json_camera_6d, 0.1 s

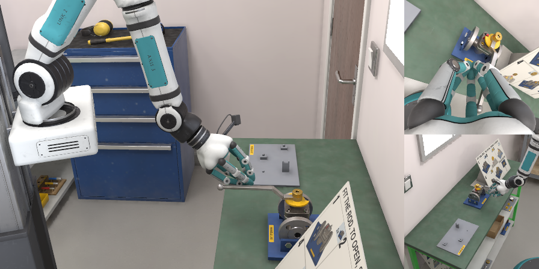R 114 112 1204, 75 64 18, -37 63 -68, 4, tips 0 -11 146, 9 -1 149, 4 9 152, -7 7 149, -11 -4 149. Camera 1640, -5 -90 -44
{"arm": {"position": [0.114, 0.112, 1.204], "rotation": [0.545, -0.448, -0.709, -0.372, 0.629, -0.683], "gripper": 0.004, "thumb": [0.000, -0.011, 0.146], "index": [0.009, -0.001, 0.149], "middle": [0.004, 0.009, 0.152], "ring": [-0.007, 0.007, 0.149], "little": [-0.011, -0.004, 0.149]}}

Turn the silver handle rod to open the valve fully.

{"arm": {"position": [0.114, 0.114, 1.200], "rotation": [0.544, -0.451, -0.708, -0.376, 0.623, -0.686], "gripper": 0.000, "thumb": [0.000, -0.007, 0.144], "index": [0.005, 0.003, 0.146], "middle": [-0.002, -0.002, 0.146], "ring": [-0.001, 0.000, 0.144], "little": [-0.007, 0.001, 0.146]}}
